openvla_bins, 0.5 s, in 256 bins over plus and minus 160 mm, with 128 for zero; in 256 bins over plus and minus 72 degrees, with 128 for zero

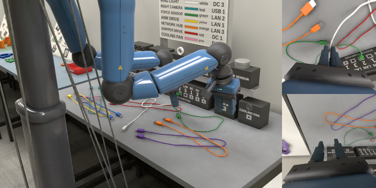R 292 50 1111, 26 76 60, -80 -19 58, 34. L 151 39 1444, 26 82 51, -13 -50 86, 11. Base. Camera 654, -5 -93 -38

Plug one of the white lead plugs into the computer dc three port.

128 128 128 128 128 128 92 192 122 143 121 91 89 0 128 128 128
